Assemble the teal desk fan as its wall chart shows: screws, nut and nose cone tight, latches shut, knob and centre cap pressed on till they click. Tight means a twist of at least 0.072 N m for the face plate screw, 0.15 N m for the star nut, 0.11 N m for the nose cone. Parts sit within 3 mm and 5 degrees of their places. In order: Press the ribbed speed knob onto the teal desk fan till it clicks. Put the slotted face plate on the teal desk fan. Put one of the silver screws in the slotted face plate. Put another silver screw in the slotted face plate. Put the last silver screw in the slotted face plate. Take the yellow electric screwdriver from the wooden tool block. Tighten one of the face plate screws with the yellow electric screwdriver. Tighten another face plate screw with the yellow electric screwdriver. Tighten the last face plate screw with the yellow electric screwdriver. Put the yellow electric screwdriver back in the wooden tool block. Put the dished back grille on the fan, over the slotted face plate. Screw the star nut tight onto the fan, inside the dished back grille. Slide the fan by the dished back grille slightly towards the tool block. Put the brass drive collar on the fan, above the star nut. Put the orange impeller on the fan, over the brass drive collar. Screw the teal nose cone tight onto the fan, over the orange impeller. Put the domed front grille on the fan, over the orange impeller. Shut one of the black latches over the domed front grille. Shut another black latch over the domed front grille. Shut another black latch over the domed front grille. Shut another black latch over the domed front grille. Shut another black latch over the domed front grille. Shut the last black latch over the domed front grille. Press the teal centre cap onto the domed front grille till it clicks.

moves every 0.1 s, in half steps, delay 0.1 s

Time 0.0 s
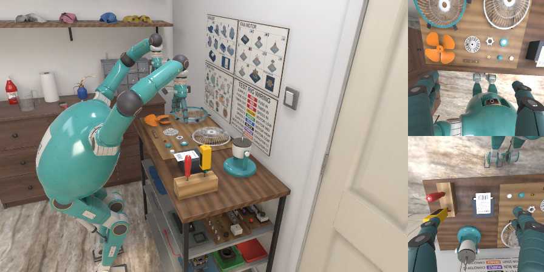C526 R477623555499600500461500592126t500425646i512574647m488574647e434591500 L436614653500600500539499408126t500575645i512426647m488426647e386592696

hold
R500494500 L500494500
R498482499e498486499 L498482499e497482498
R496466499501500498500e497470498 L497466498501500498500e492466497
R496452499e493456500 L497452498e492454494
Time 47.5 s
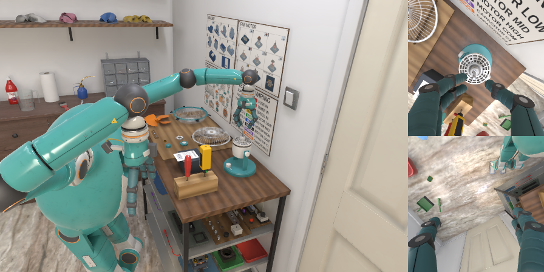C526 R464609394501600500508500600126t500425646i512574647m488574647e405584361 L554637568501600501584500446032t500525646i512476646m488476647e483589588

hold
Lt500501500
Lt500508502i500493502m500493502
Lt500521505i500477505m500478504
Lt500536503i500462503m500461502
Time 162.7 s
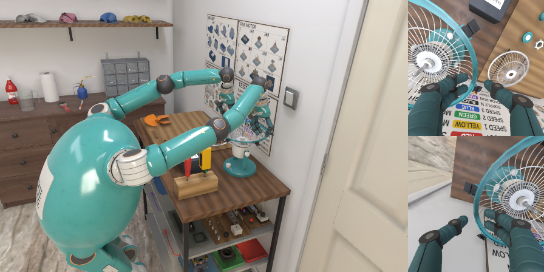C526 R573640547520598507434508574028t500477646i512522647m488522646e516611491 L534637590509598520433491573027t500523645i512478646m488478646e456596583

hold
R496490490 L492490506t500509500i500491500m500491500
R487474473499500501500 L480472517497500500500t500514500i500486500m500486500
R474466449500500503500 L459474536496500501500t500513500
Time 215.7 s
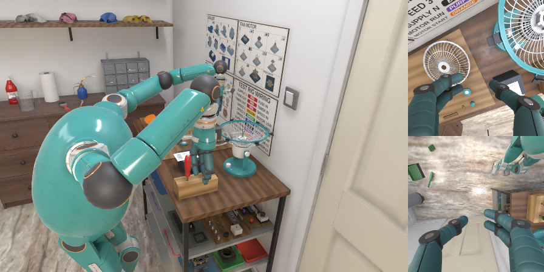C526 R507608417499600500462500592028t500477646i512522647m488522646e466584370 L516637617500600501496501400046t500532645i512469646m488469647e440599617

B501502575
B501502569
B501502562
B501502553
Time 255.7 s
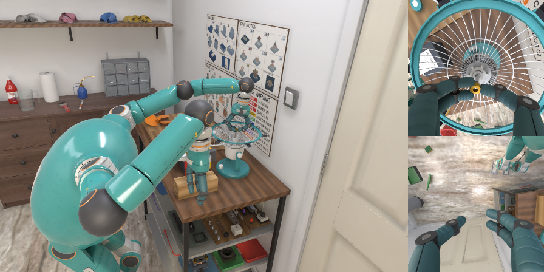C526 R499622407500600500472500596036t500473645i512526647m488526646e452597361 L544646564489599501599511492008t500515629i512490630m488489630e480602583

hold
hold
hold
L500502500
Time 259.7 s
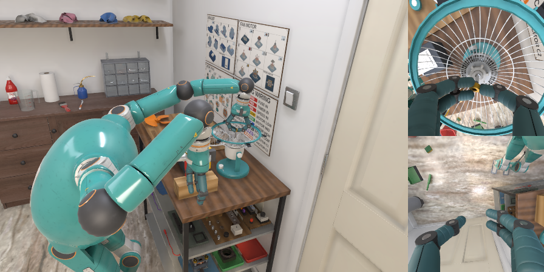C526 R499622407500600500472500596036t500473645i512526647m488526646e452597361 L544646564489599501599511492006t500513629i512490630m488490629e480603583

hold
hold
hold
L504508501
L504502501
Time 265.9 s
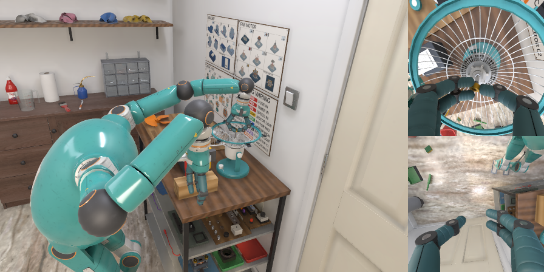C526 R499622407500600500472500596036t500473645i512526647m488526646e452597361 L544646564489599501599511492006t500514629i512490630m488491630e480603583

L501504498
hold
L503504497
L505504498
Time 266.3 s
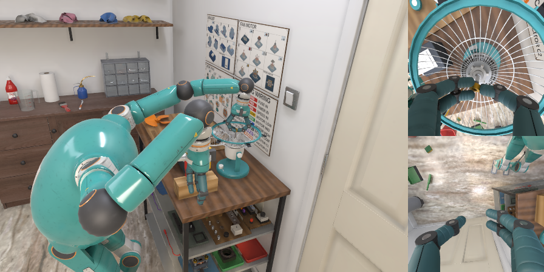C526 R499621407500600500472500596036t500473645i512526647m488526646e452597361 L544646564489599501599511492006t500514629i512490630m488491630e480603583

L504504500
L504504500t500498500
hold
hold
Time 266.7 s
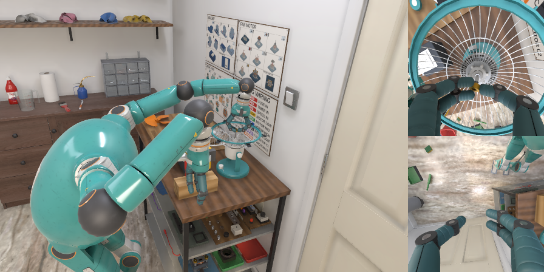C526 R499621407500600500472500596036t500473645i512526647m488526646e452597361 L544646564489599501599511492006t500513629i512489630m488491630e480603582

L503502499
L500500500
L500496500
L500494500
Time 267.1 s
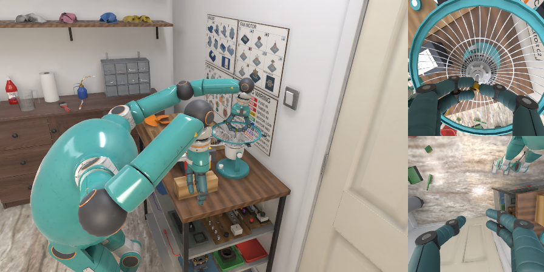C526 R499622407500600500472500596036t500473645i512526647m488526646e452597361 L544646564489599501599511492006t500513629i512489630m488491630e480603583

L500490500
L500486500
L500482500
L501484498
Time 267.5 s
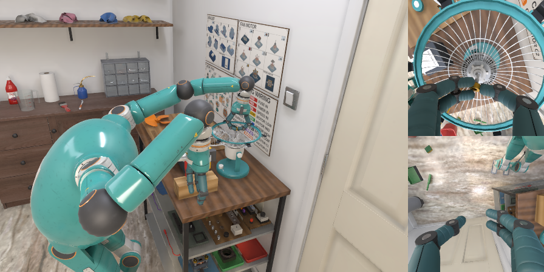C526 R499621407500600500472500596036t500473645i512526647m488526646e452597361 L544643564489599501599511492006t500514630i512490630m488491630e480601582

L501490498
L500496500
hold
hold
hold
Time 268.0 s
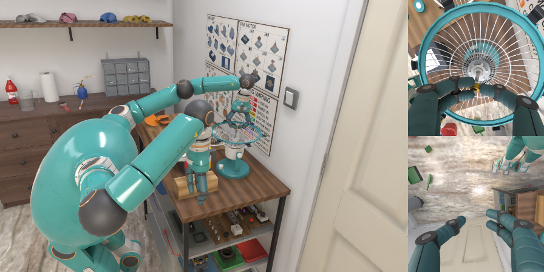C526 R499622407500600500472500596036t500473645i512526647m488526646e452597361 L544641564489599501599511492006t500514630i512490630m488491630e480601581

hold
L474496512501500498500
L448492525
L428490537
L421492538498500499500
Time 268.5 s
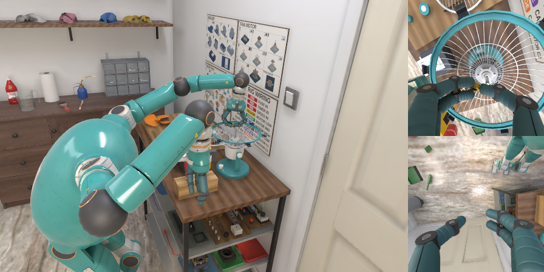C526 R499621407500600500472500596036t500473645i512526647m488526646e452597361 L535640568490599502599510492006t500514630i512490630m488491630e472599592

L419492538499500497500
L421494538e426490566
L419494538498500499500
L419498540498500499500
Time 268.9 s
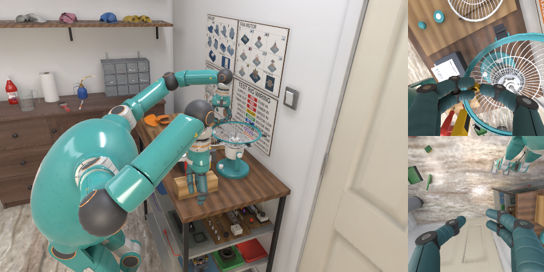C526 R499622407500600500472500596036t500473645i512526647m488526646e452597361 L517639577492600501599508492006t500514630i512490630m488491630e456598607

L419506538
L421518538498500499500
L426530536499500497500
L429542535
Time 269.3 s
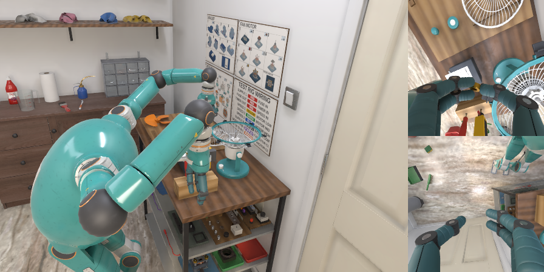C526 R499622407500600500472500596036t500473645i512526647m488526646e452597361 L501643585494600501599506492006t500514630i512490630m488491630e439600618

L434550533
L437558530500500500500
L440560528499500497500
L440560528
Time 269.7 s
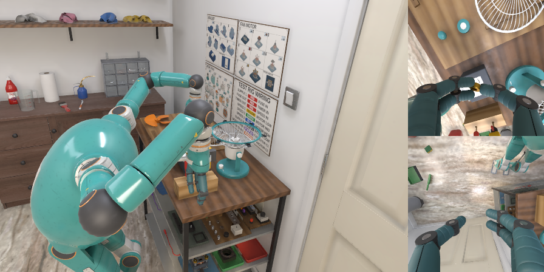C526 R500622407500600500472500596036t500473645i512526647m488526646e452597361 L487655591496600501600504492006t500514630i512490630m488491630e423604624

L442558529501500498500t500497498i500503499
L440560528501500498500
L442562529499500497500
L442564527499500497500e428512498
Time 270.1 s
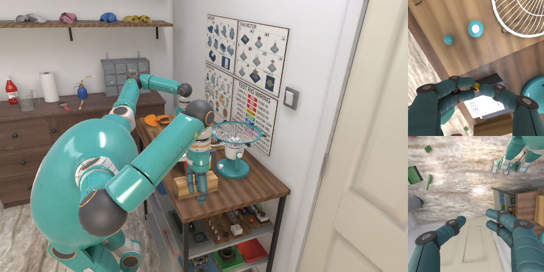C526 R499622407500600500472500596036t500473645i512526647m488526646e452597361 L475668598497600501600503492006t500513629i512490630m488491630e407606625

L448566525
L455570521499500497500
L463578518501500498500
L476580512501500498500
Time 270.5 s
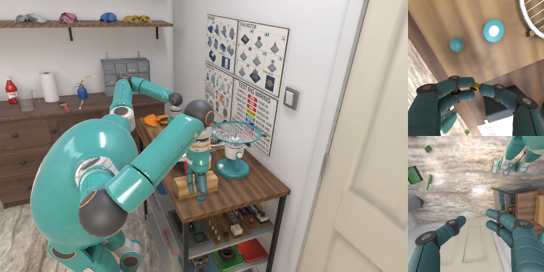C526 R499621407500600500472500596036t500473645i512526647m488526646e452598361 L465683602499600500600501492006t500513629i512490630m488491630e396607624

L486574508501500498500
L495562502
L497548501501500498500
L500534500
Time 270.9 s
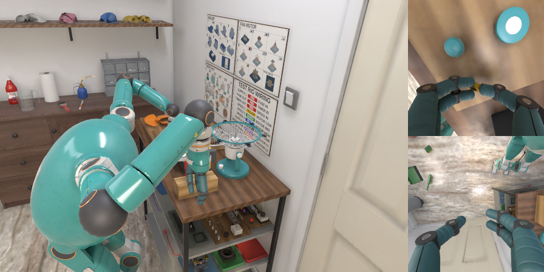C526 R499622407500600500472500596036t500473645i512526647m488526646e452598361 L463697603500600501600500492006t500513629i512490630m488491630e399607624

L500518500
L500506500
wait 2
L500502500
L500506500
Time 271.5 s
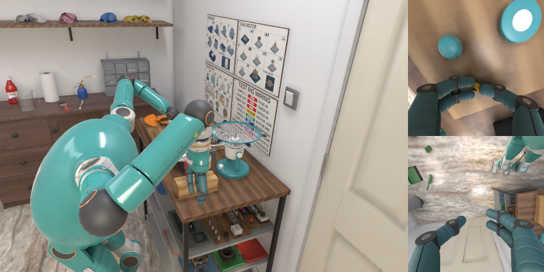C526 R499622407500600500472500596036t500473645i512526647m488526646e452598361 L463699603500600501600500492006t500513629i512490630m488491630e400607624

L500506500
L500506500
hold
hold
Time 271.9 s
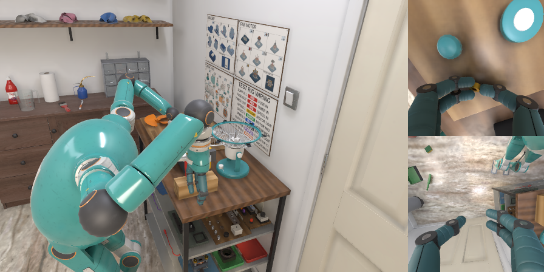C526 R499622407500600500472500596036t500473645i512526647m488526646e452598361 L463700603500600501600500492006t500513629i512490630m488491629e400607624

L500500500
hold
hold
hold
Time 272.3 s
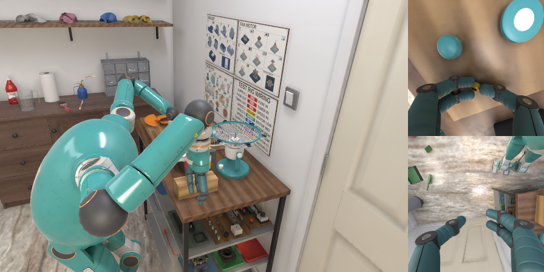C526 R499622407500600500472500596036t500473645i512526647m488526646e452598361 L463700603500600501600500492006t500513629i512490630m488491630e400607624

Lt500498499i500502499
Lt500499500i500501500m500501500
Lt500501500i500499500m500499500
Lt500502500i500498500m500498500
Lt500503500i500497500m500496500
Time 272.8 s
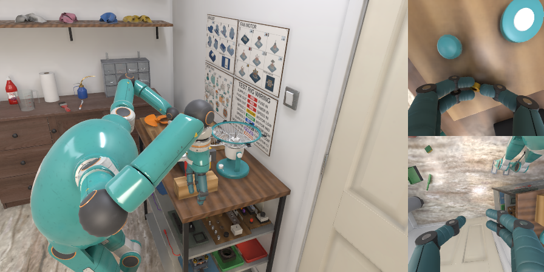C526 R499622407500600500472500596036t500473645i512526647m488526646e452598361 L463700603500600501600500492007t500514629i512489630m488491630e400607624

Lt500504500i500496500m500495500
Lt500510500i500489500m500488500
Lt500507500
hold
